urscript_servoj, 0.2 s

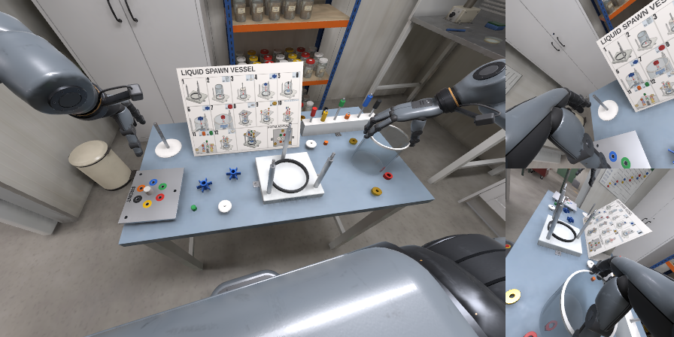R joints -28 86 22 75 -53 79 97, 408 -543 136, -1 1 -100, 60 80 0, 96, tips 17 -19 119, 29 109 122, 6 111 122, -18 106 121. L joints 81 85 -64 118 -106 76 -117, 520 177 222, 0 -1 -100, -99 -13 0, 96, tips 17 13 122, 29 -106 123, 6 -107 125, -18 -107 121. Torso joints 587. Base. Head -15 54. Camera 121 -19 533, 57 -15 -81, -26 -97 0
servoj([-0.4818, 1.4986, 0.3808, 1.3048, -0.9332, 1.3844, 1.6977]) # right
rq_move(0) # right
set_thumb([0.017, -0.019, 0.119]) # right
set_index([0.029, 0.109, 0.122]) # right
set_middle([0.006, 0.111, 0.122]) # right
set_ring([-0.018, 0.106, 0.121]) # right
servoj([1.4161, 1.4822, -1.1085, 2.0600, -1.8430, 1.3252, -2.0403]) # left
rq_move(0) # left
set_thumb([0.017, 0.013, 0.122]) # left
set_index([0.029, -0.106, 0.123]) # left
set_middle([0.006, -0.107, 0.125]) # left
set_ring([-0.018, -0.107, 0.121]) # left
set_torso([0.587])
set_base([0.000, 0.000, 0.0000])
set_head([-0.2614, 0.9358])

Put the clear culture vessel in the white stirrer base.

servoj([-0.4795, 1.4987, 0.3765, 1.3032, -0.9325, 1.3834, 1.6958]) # right
set_thumb([0.017, 0.011, 0.124]) # right
set_index([0.028, 0.091, 0.126]) # right
set_middle([0.006, 0.098, 0.125]) # right
set_ring([-0.018, 0.104, 0.122]) # right
servoj([1.4171, 1.4800, -1.1087, 2.0591, -1.8436, 1.3268, -2.0396]) # left
set_base([0.000, 0.000, 0.0001])
